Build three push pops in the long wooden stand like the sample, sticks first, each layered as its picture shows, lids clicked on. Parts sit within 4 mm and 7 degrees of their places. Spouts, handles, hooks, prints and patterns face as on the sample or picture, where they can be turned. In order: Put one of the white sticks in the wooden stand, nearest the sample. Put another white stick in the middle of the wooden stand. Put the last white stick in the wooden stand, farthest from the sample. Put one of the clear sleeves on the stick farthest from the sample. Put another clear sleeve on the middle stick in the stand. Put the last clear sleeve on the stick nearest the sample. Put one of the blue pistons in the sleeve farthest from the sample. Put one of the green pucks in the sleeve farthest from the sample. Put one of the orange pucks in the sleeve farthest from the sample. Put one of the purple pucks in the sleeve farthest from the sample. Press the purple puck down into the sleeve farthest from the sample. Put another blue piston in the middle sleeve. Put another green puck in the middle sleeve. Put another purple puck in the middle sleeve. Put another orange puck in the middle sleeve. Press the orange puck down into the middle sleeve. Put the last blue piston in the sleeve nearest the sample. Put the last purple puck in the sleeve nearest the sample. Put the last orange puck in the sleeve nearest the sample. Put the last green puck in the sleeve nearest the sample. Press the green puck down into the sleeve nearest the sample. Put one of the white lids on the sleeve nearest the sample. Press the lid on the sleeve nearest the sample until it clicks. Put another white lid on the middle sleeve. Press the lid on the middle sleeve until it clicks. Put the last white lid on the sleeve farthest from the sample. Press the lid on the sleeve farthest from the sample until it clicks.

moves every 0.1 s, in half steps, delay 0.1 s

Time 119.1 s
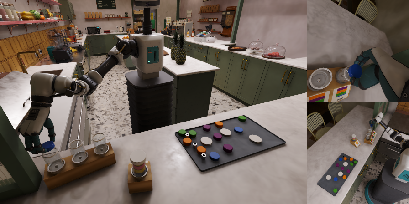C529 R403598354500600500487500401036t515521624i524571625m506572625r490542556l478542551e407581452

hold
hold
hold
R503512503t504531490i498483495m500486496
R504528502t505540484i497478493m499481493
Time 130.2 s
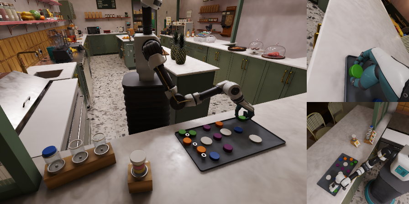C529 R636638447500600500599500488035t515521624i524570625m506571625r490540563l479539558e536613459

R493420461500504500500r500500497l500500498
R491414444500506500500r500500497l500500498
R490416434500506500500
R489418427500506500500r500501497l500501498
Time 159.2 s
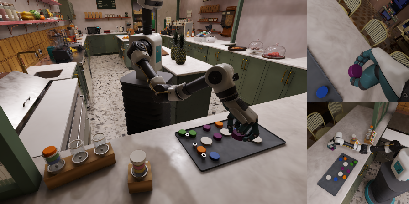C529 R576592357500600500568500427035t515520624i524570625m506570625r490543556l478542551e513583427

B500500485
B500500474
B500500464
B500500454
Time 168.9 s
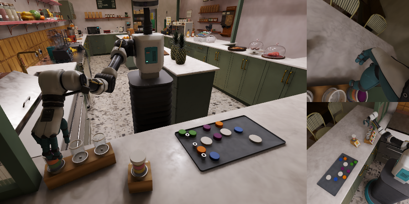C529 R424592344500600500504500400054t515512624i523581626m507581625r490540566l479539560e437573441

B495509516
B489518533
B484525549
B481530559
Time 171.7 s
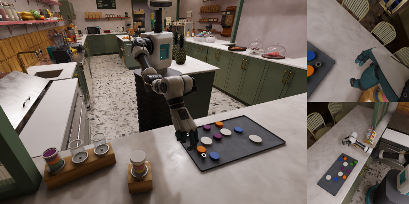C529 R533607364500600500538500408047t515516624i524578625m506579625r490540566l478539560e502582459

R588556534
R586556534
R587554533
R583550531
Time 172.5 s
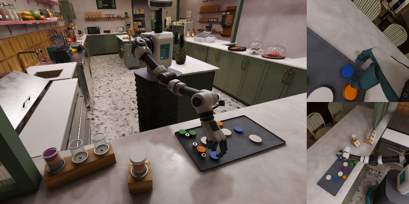C529 R567629375500600500538500408050t515515624i524579625m507580625r490540566l478539560e521581469

hold
hold
hold
hold
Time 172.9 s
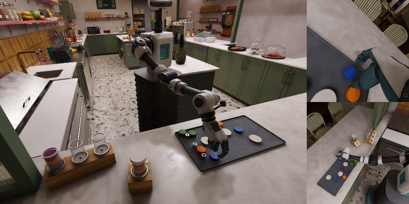C529 R568630376500600500538500408050t515515624i524579625m507580625r490540566l478539560e521580469

hold
R497496503
hold
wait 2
R504514505
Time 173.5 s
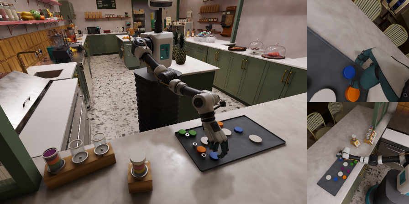C529 R568630375500600500538500408050t515515624i524579625m507580625r490540566l478539560e521580469

R505532506
R505540506
R501532504
R500518503
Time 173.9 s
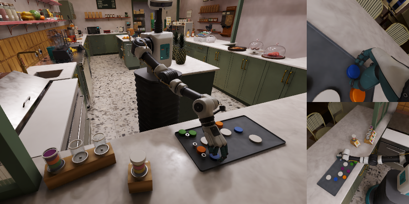C529 R569637376500600500538500408050t515515624i524579625m507580625r490540566l478539560e522579468

R500502503
hold
R498498507
hold
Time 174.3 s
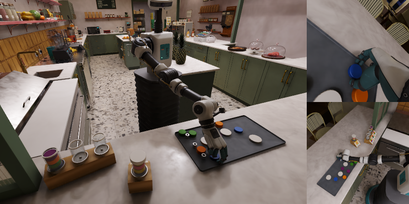C529 R569639376500600500538500408050t515515624i524579625m507580625r490540566l478539560e522577468

hold
Rt500506500i500495500m500495500
hold
Ri500495500m500495500
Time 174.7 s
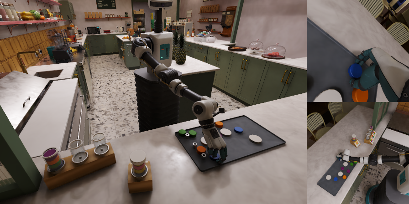C529 R569639376500600500538500408048t515516624i524578625m507578625r490540566l478539560e522578468

Rt500504500i500496500m500495500
Rt500499500i500496500m500495500
Rt500503500i500499500m500499500l500500499
Rt501512498i499497500m500497499r500500498l500500498
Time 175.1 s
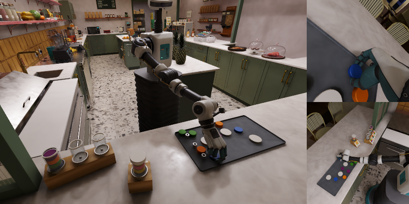C529 R569639376500600500538500408039t515518625i524573625m507572625r490540566l478539560e522578468

Rt501520496i499494499m499494498r500500497l501500497
R500492503t501520495i499491498m499491497r500500497
R495472504500502500500t501520495i499488498m500489497r500500497l501501497
R487450506r500500497
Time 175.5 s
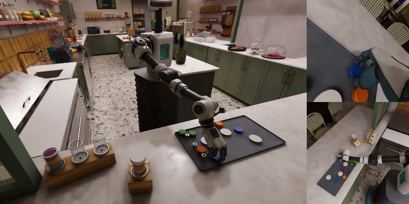C529 R569638376500600500538500408036t515522624i524573625m506573625r490540563l479539557e522578468

R470442511500504500500m500489497r500500497l501500498
R454442514500506500500r500500497l500500498
R441442515500508500500
R428442515500510500500r500501497l500500498
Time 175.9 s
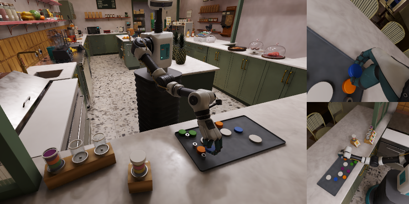C529 R563628377500600500535500406036t515522624i524573626m506573625r490540560l479540554e518587471

R414444514500514500500
R406448514501514502500l500501498
R403452511501514502500r499501499
R400456508501514502500
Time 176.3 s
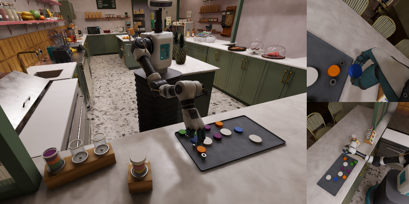C529 R545617380500600499527499404036t515522624i524573626m506573625r491541557l479540552e508596472

R400460505500516500500
R399462503500516500500r500501499l500501499
R398464502500514500500
R397466500501514502500
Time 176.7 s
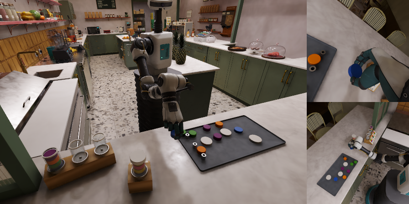C529 R520608381500600499514499401036t515522624i524573626m506573625r490542556l478541551e494600470

R398470499501516502500
R398472496500516500500
R396474493500516500500
R397476492500516500500
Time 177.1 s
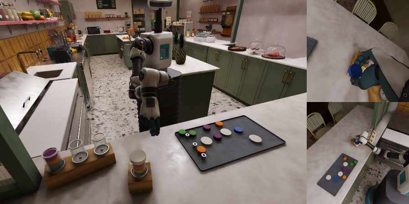C529 R498603379500600499503499400036t515522624i524573626m506573625r490542556l478542551e475599467

R396478490500516500500
R399480488500514500500
R399480485500514500500
R398484483500514500500
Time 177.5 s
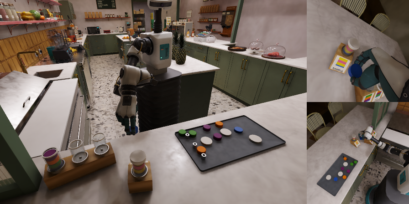C529 R475599377500600500491500400036t515522624i524573626m506573625r490542556l478542551e454593465

R396486482500514500500
R396488479500514500500
R397490476498514501500
R398494475498514501500
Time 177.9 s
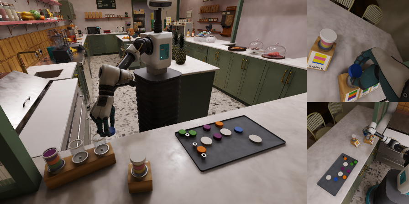C529 R453597372500600500481500402036t515522624i524573626m506573625r490542556l478542551e436583467

R398496475500514500500
R402498477500512500500
R412500479498510501500
R431502486
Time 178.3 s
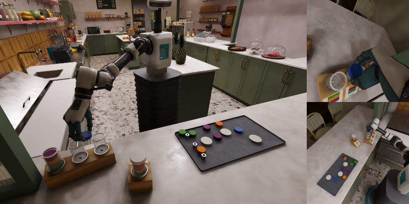C529 R431597366501600500472501404036t515522624i524573626m506572625r490542556l478542551e430575467

R454502493498504501500
R479498500
hold
R503496503
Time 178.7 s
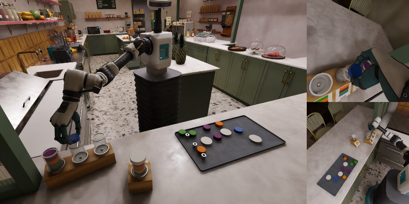C529 R422598364500600500469500405036t515522624i524573626m506572625r490542556l478542551e429572466

hold
hold
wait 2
R504496505
hold
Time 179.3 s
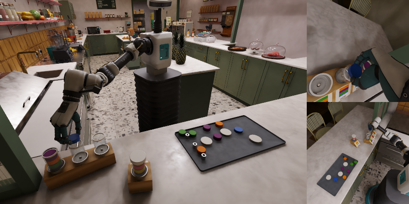C529 R422598364500600500469500405036t515522624i524573626m506572625r490542556l478542551e429573466

hold
hold
R501510504t502524493i498486496m500488496r500501500l500500501
R501524504t504537487i497480494m500482493
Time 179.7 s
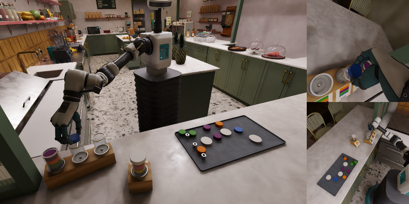C529 R423598364500600500469500405036t515522624i524573626m506572625r490542556l478542551e429573466

R500526503t504540484i497478493m500480492
R500520503
Rt505541483l501500500
hold
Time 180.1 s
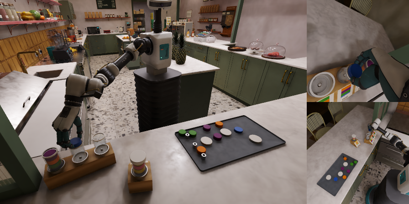C529 R422603364500600500469500405035t515522624i524572625m507572625r490543556l478542551e429575467

hold
R501498504
hold
Rt503532489i498483495m499485495
Rt501511498i499494499m500495499
Rt500499500i500501500m500501500
Rt500497500i500503500m501503500
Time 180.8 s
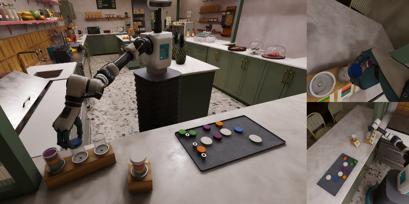C529 R422604364500600499469500405036t516522624i524572625m506572625r490543556l478542551e429575467

Rt500496500i500505500m500505500
Rt500489499i499511500m500512500r500498503l501498502
Rt500492500i499508500m500513501r500497504l501498503
Rt500496500i500503500m500510501r500498506l500498506
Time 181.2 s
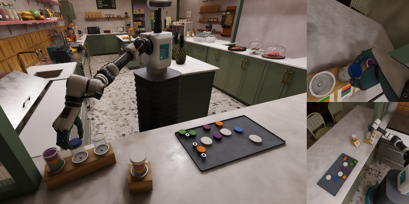C529 R422604364500600500469500405048t515515624i524579625m506578625r490542557l479541552e429575467

R503494503i500499500m500499500
R503476503t500501500m500495500
R508460503500498500500i500499500r500500502l500500502
R529458506500492500500r500500502
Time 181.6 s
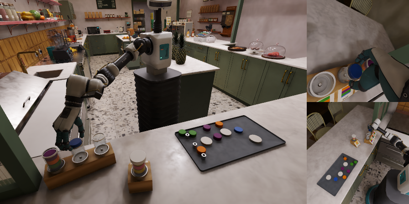C529 R423603364500600500469500405057t515511624i524582625m506584625r490540563l478539557e429574467

R559470509500484500500t500501500r500500502l501500502
R586484513500478500500r500500502
R604492515500474500500
R609500521500474500500
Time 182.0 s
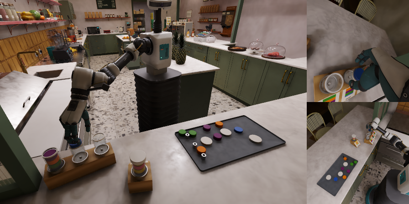C529 R431597365500600500477500403055t515512624i524582625m506582625r490540565l479539559e431575466

R610506526500474500500
R607512528500472500500
R607514531500472500500
R604518534502474499500
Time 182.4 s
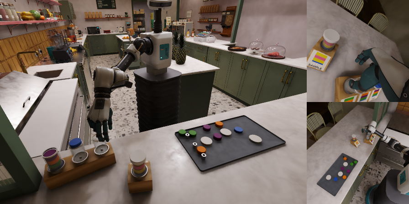C529 R457598370500600500500499400054t515512624i524582625m506582625r490540566l479539560e437582466

R603520535502474499500
R604522539500474500500
R601522542500474500500
R599524543500476500500
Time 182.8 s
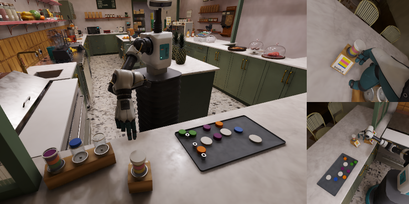C529 R480603377500600500519500402054t515512624i524582625m506582625r490540566l479539560e448592467

R598526545500476500500
R599528546500476500500
R596528549502476499500
R596530552502478499500
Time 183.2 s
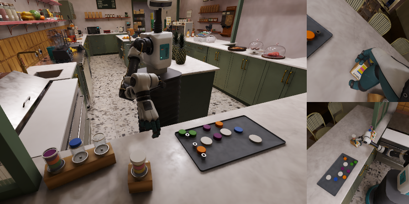C529 R501609386500600500537500407054t515512624i524582625m506582625r490540566l479539560e462602470

R593530551500478500500
R592530553500478500500
R590532554500480500500
R590532554500480500500
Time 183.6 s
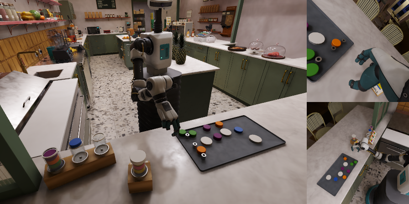C529 R521617396500600500552500415054t515512624i524582625m506582625r490540566l479539560e479609478

R590532557500480500500
R587532557500484500500
R583532552500486500500
R570524543500490500500
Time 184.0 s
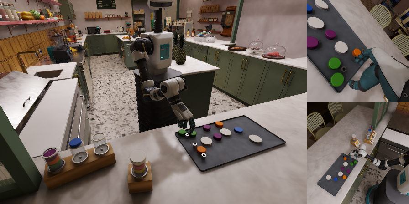C529 R541624408500600500563500423054t515512624i524582625m506582625r490540566l479539560e497614489

R550514530500494500500
R526504517
hold
R500496503
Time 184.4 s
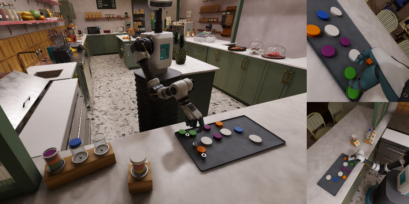C529 R552629414499600500567501426054t515512624i524582625m506582625r490540566l479539560e506614496

hold
hold
hold
R501518504
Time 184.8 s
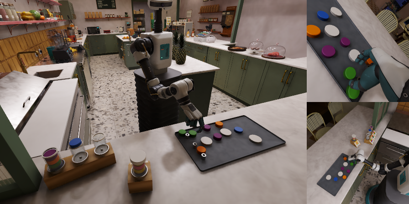C529 R552628414500600500567501426054t515512624i524582625m506582625r490540566l479539560e506614496

R500538503
R500546503
R500538503499500498500
R500522503
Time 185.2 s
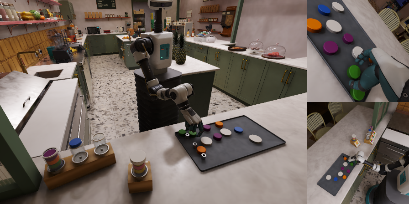C529 R552637414500600501567501426054t515512624i524582625m506582625r490540566l479539560e505615498

R500504503
hold
hold
Rt500505500i500495500m500495500
hold
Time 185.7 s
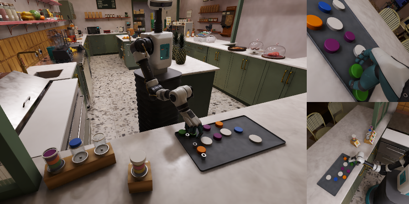C529 R552639414500600500567500426054t515512624i524581625m506581625r490540566l479539560e503616499

Rt500505500i500495500m500495500
Rt499504500i500495500m500495500
Rt499504500i500495500m500495500
Rt500504500i500495500m500495500
